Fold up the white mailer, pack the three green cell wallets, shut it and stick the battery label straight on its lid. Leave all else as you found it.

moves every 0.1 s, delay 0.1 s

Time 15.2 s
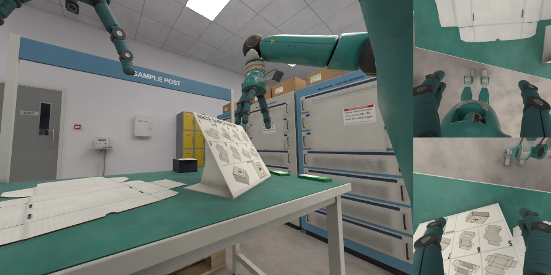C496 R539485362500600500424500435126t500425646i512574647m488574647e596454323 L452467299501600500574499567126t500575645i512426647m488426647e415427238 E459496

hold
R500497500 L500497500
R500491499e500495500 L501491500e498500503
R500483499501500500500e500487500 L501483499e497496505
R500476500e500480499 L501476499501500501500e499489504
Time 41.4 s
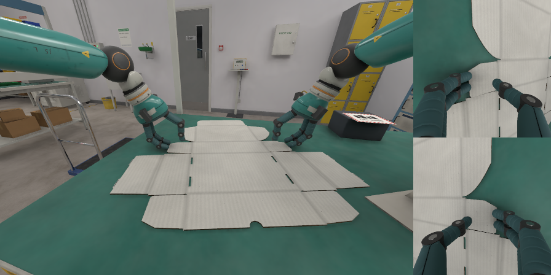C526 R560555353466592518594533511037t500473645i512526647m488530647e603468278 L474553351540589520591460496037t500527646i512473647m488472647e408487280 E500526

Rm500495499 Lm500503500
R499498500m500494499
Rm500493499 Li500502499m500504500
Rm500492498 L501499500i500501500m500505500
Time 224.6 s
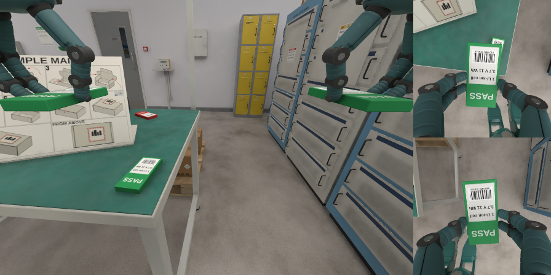C526 R555512302500599514600500500050t500466645i512534646m488534646e617434256 L448510302500599513600500501051t500534645i512467646m488467646e385438257 E500526

B491522471
B492519474
B493517477
B494515480
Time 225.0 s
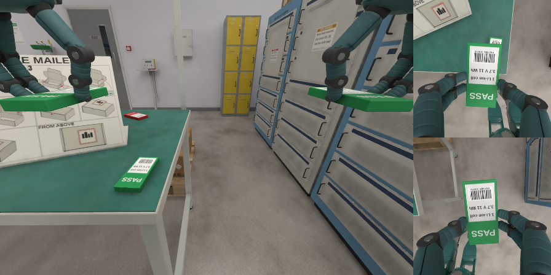C526 R555512302500599514600500500050t500466645i512534646m488534646e617434256 L448510302500599513600500501051t500534645i512467646m488467646e385438258 E500526

B495512483
B496509487
B497507491
B498504495
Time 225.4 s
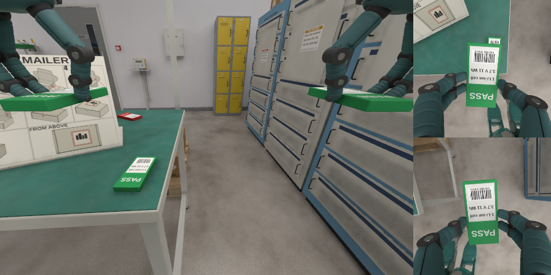C526 R555512302500599514600500500050t500466645i512534646m488534646e617434256 L448510302500599513600500501051t500534645i512467646m488467646e385438257 E500526

hold
B500501499
B500502500
B500504500
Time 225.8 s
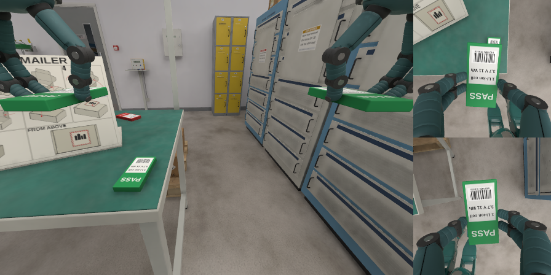C526 R555512302500599514600500500050t500466645i512534646m488534646e617434256 L448510302500599513600500501051t500534645i512467646m488467646e385438257 E500526

B500505500
B500506500
B500508500
B500509500
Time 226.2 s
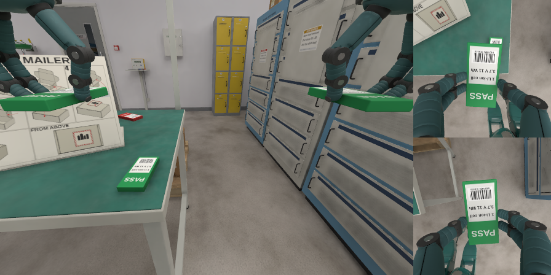C526 R555512302500599514600500500050t500466645i512534646m488534646e617434256 L448510302500599513600500501051t500534645i512467646m488467646e385438257 E500526

B499510500
B499512500
B500513500
B500514500
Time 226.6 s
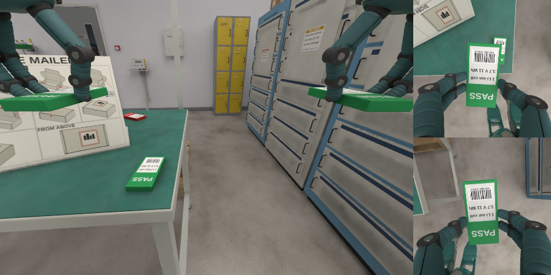C526 R555512302500599514600500500050t500466645i512534646m488534646e617434256 L448510302500599514600500501051t500534645i512467646m488467646e385438257 E500526

B500515500
B500517500
B499518500
B499520500
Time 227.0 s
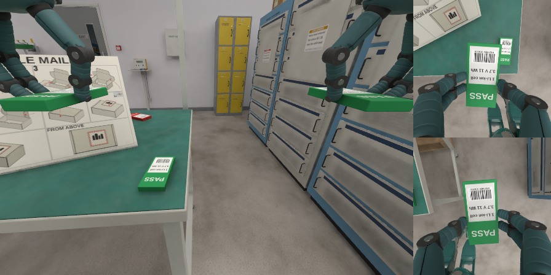C526 R555512302500599514600500500050t500466645i512534646m488534646e617434256 L448510302500599513600500501051t500534645i512467646m488467646e385438257 E500526

B499521501
B500522501
B500523500
B500524500
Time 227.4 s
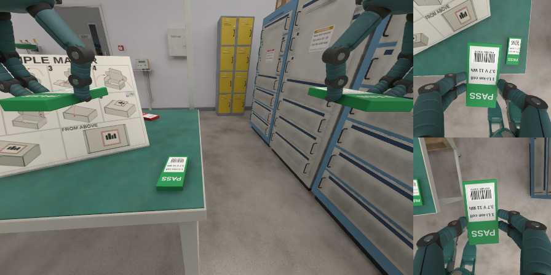C526 R555512302500599514600500500050t500466645i512534646m488534646e617434256 L448510302500599513600500501051t500534645i512467646m488467646e385438257 E500526

B499525500
B499526500
B499527500
B499529501
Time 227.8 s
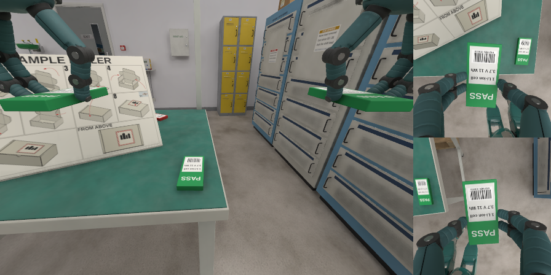C526 R555512302500599514600500500050t500466645i512534646m488534646e617434256 L448510302500599513600500501051t500534645i512467646m488467646e385438257 E500526

B499530501
B500531500
B500531500
B499532500
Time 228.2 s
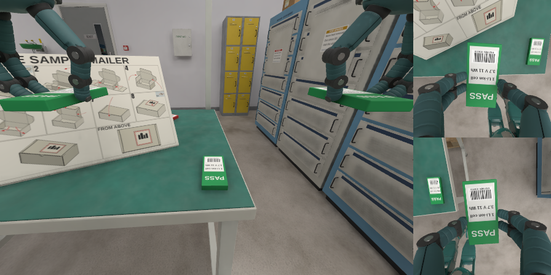C526 R555512302500599514600500500050t500466645i512534646m488534646e617434256 L448510302500599513600500501051t500534645i512467646m488467646e385438257 E500526

B499533500
B499534500
B499535501
B499536501
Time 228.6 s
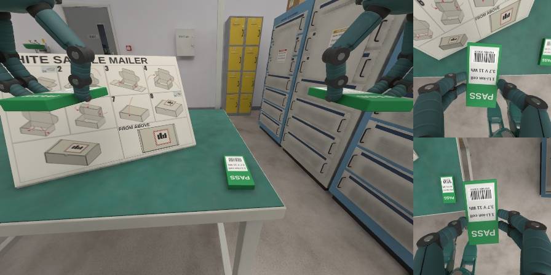C526 R555512302500599514600500500050t500466645i512534646m488534646e617434256 L448510302500599513600500501051t500534645i512467646m488467646e385438257 E500526

B499536500
B499537500
B499538500
B499538500
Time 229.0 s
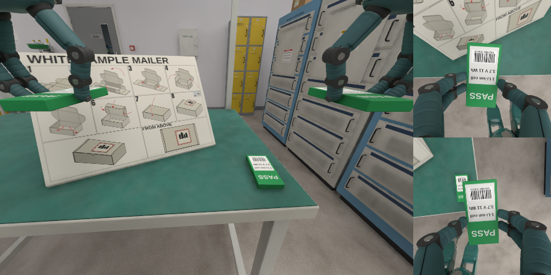C526 R555512302500599514600500500050t500466645i512534646m488534646e617434256 L448510302500599513600500501051t500534645i512467646m488467646e385438257 E500526

B500538500
B500539501
B499540501
B499540500
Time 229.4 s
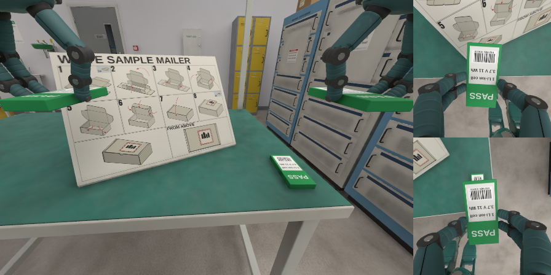C526 R555512302500599514600500500050t500466645i512534646m488534646e617434256 L448510302500599513600500501051t500534645i512467646m488467646e385438257 E500526

B499541500
B499541501
B499541501
B499541500
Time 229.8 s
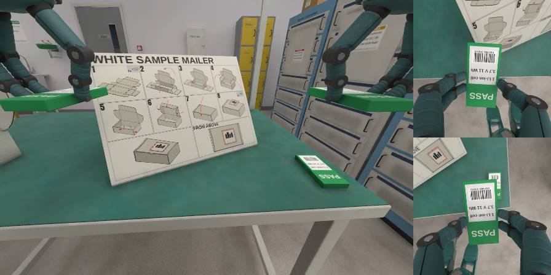C526 R555512302500599514600500500050t500466645i512534646m488534646e617434256 L448510302500599513600500501051t500534645i512467646m488467646e385438257 E500526

B499542500
B499542500
B499542501
B499541501
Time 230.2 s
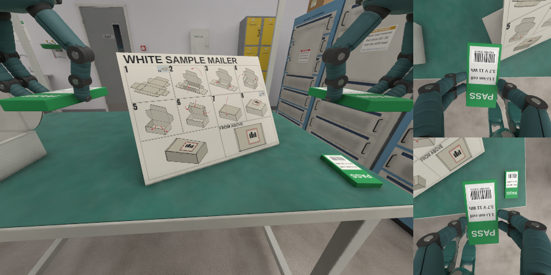C526 R555512302500599514600500500050t500466645i512534646m488534646e617434256 L448510302500599513600500501051t500534645i512467646m488467646e385438257 E500526

B499541500
B499542500
B499542500
B499542501
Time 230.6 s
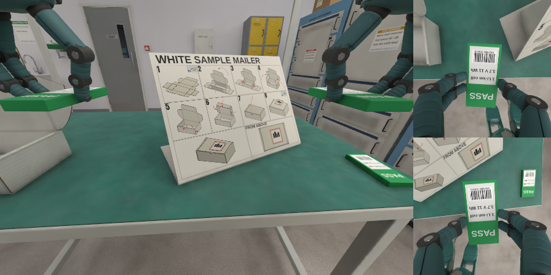C526 R555512302500599514600500500050t500466645i512534646m488534646e617434256 L448510302500599513600500501051t500534645i512467646m488467646e385438257 E500526

B499541501
B499541500
B499541500
B499541500
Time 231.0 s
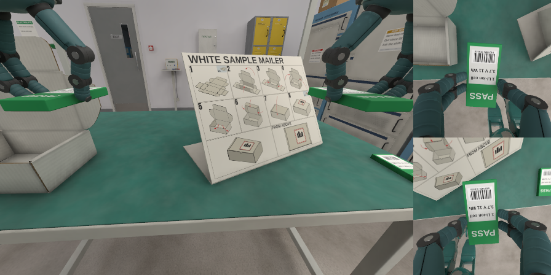C526 R555512302500599514600500500050t500466645i512534646m488534646e617434256 L448510302500599513600500501051t500534645i512467646m488467646e385438257 E500526

B499540501
B499539500
B499539500
B499539500
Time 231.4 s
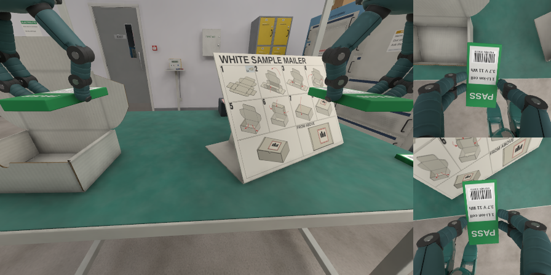C526 R555512302500599514600500500050t500466645i512534646m488534646e617434256 L448510302500599513600500501051t500534645i512467646m488467646e385438257 E500526

B499538501
B499538501
B499537500
B499536500
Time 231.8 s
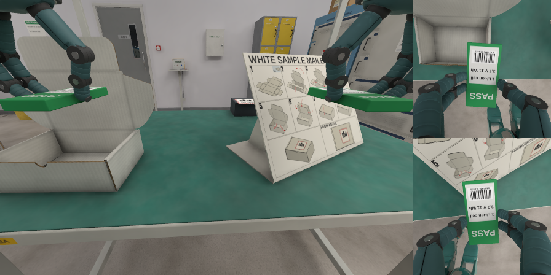C526 R555512302500599514600500500050t500466645i512534646m488534646e617434256 L448510302500599513600500501051t500534645i512467646m488467646e385438257 E500526

B499536500
B499535501
B500534500
B500533500
